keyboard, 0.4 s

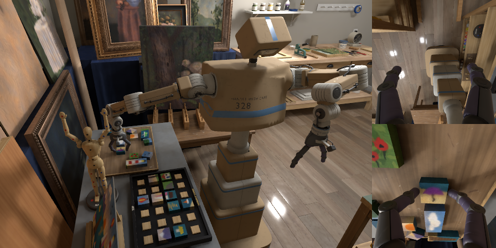R -385 874 1175, -3 98 18, -98 0 -18, 56, tips 0 -37 146, 0 36 147. L 520 625 772, 0 100 0, -97 0 -25, 126, tips 0 75 146, 0 -74 147. Base. Camera 1648, 1 50 86, 100 -2 0

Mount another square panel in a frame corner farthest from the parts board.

R> f2 s1
